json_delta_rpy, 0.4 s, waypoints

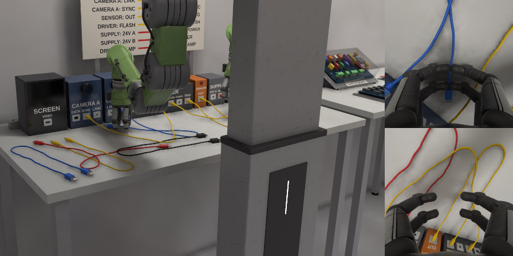R 439 -351 74, 0 0 -100, -42 91 0, 40, tips 18 -28 131, 18 28 130, -18 28 131, -18 -28 131. L 527 91 7, 0 -1 -100, -80 61 0, 0, tips 18 9 131, 18 -5 132, -18 -8 130, -18 9 130. Base. Camera -963 904 551, 76 -57 -30, -60 -80 2

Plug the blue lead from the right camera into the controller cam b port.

{"right": {"position": {"x": -0.1, "y": -0.2, "z": 0.0}, "thumb": {"thumb_x": 0.0, "thumb_y": 0.0, "thumb_z": -0.1}, "index": {"index_x": 0.0, "index_y": 0.1, "index_z": -0.1}, "middle": {"middle_x": 0.0, "middle_y": 0.3, "middle_z": 0.2}, "ring": {"ring_x": 0.0, "ring_y": -0.1, "ring_z": -0.1}}, "left": {"position": {"x": 0.6, "y": 0.3, "z": 31.6}, "thumb": {"thumb_x": 0.0, "thumb_y": -11.5, "thumb_z": -7.3}, "index": {"index_x": 0.0, "index_y": 17.6, "index_z": -12.2}, "middle": {"middle_x": 0.0, "middle_y": 14.2, "middle_z": -8.6}, "ring": {"ring_x": 0.0, "ring_y": -14.2, "ring_z": -8.5}}, "base": {"forward": 0.1, "left": 0.0, "turn_left": 0.0}}
